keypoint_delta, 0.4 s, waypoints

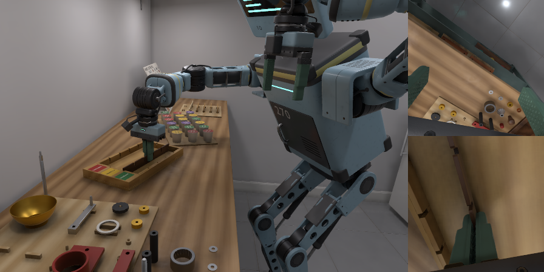R -173 390 919, 1 100 3, -91 0 42, 3. L 179 94 642, 0 100 0, 33 0 -94, 110. Base. Camera 421, 2 31 95, 100 -5 0

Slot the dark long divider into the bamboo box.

R501500499494501503502500499 L500500500 B500500500
